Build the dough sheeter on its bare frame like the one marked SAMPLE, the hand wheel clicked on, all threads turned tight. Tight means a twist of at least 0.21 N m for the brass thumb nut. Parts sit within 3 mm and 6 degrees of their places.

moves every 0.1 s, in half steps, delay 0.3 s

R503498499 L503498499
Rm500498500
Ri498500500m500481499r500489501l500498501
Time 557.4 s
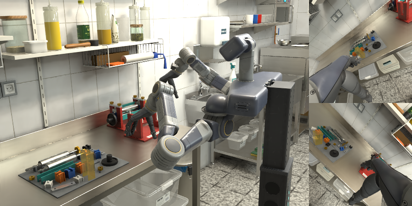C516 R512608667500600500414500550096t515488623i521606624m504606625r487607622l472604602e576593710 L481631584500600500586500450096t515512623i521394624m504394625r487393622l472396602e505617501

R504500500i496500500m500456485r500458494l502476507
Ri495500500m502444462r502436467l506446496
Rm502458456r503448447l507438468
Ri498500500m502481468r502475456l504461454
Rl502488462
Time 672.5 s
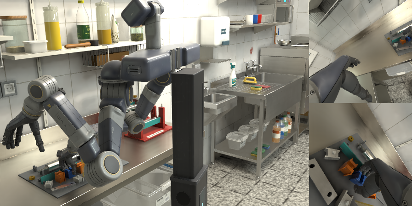C516 R389688618513598513417503556034t515523624i521570625m504572625r488574622l472576609e469636643 L389608503500600500590500456096t515512623i521394624m504394625r487393622l472396602e455617476

Rt501512499i500491500
Rt501517498i500490499
Rt502521496i500490498m500497499
Rt502524494
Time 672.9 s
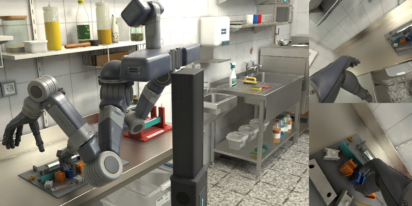C516 R388688618512598513417503556026t516525625i521565627m504566627r488574622l472576609e469636643 L389608503500600500590500456096t515512623i521394624m504394625r487393622l472396602e455617476

Rt501521494
hold
hold
hold
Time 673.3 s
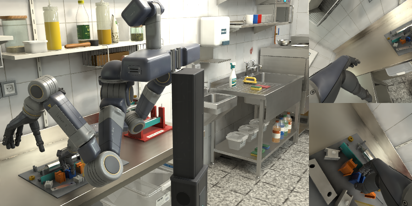C516 R389688618512598513417503556025t516527626i522566628m504567627r488574622l472576609e469636643 L389607503500600500590500456096t515512623i521394624m504394625r487393622l472396602e455617476

R502476501e492492507
R501446505
R498424527500496500500
R499418550500490500500
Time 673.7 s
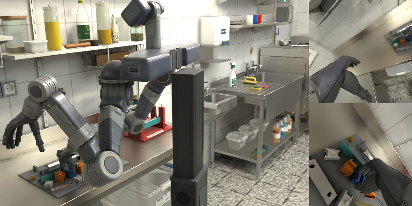C516 R389688618513598513417503556025t515527626i522566628m504568628r488574622l472576609e469636643 L389608503500600500590500456096t515512623i521394624m504394625r487393622l472396602e455617476

R509424572500484500500
R521436584500478500500
R531448590500474500500e552514549
R537454591500472500500e559514546
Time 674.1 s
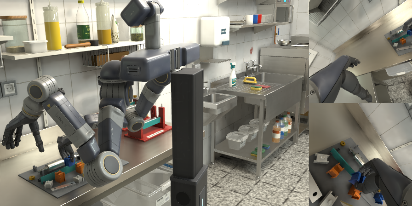C516 R388672625512598513415503552025t515528626i522567628m504568628r488574622l472576609e469635648 L389608503500600500590500456096t515512623i521394624m504394625r487393622l472396602e455617476

R542458591500470500500e563514534
R544462591500468500500e563512527
R546466592500466500500e560508524
R548468593501464498500
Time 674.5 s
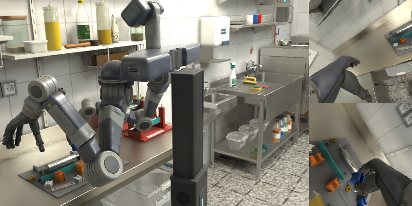C516 R395662645509598515406503534025t515528626i522567628m504568628r488574622l472576609e480638658 L389607504500600500590500456096t515512623i521394624m504394625r487393622l472396602e455617476

R550470594501464498500
R551472592500464500500
R552474590500462500500
R552474590503462499500
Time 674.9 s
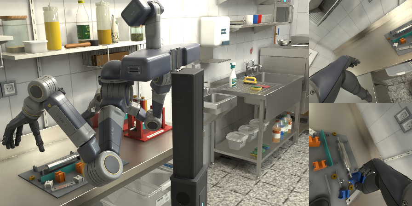C516 R404655665505598517400504509025t515528626i522567628m504568628r488574622l472576609e494640663 L389607503500600500590500456096t515512623i521394624m504394625r487393622l472396602e455617476

R554476589501464498500e530480540
R555478588500464500500e528476544
R555480588500462500500e525472545
R557480589500462500500e520468546
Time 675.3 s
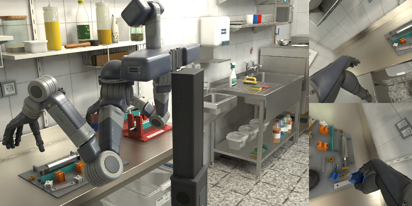C516 R415649684500598518402504481025t515528626i522567628m504568628r488574622l472576609e502639667 L389607504500600500590500456096t515512623i521394624m504394625r487393622l472396602e455617476

R557480589500464500500e517464547
R558482587500466500500e516460548
R561484586501466498500
R563486587501468498500
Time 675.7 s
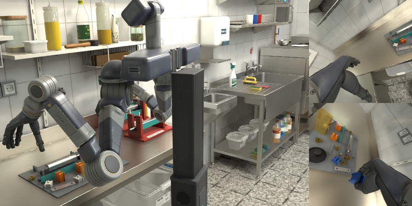C516 R427645704495598517411504455025t515528626i522567628m504568628r488574622l472576609e508633677 L389607504500600500590500456096t515512623i521394624m504394625r487393622l472396602e455617476

R564486586500470500500
R566488585500470500500
R568492581503472499500
R571494576503476499500
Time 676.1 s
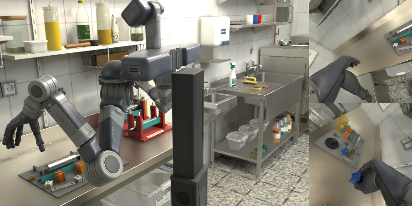C516 R440643723492598515425504435025t515528626i522567628m504568628r488574622l472576609e511624687 L389607504500600500590500456096t515512623i521394624m504394625r487393622l472396602e455617476

R575500567500484500500
R572508551500490500500
R550522525
R527528502e516506496
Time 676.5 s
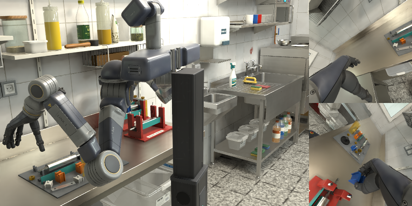C516 R455642740489598514439504421025t515528626i522567628m504568628r488574622l472576609e513612695 L389607504500600500590500456096t515512623i521394624m504394625r487393622l472396602e455617476

R510518494
R503504495
hold
hold
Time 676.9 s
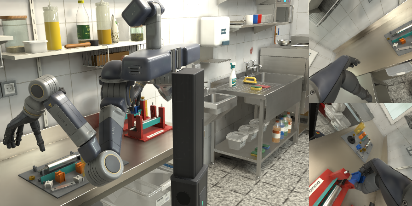C516 R464647745488598513441504419025t515528626i522567628m504568628r488574622l472576609e516609697 L390607504500600500590500456096t515512623i521394624m504394625r487393622l472396602e455617476

hold
hold
R502496497
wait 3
R502498497496506502500
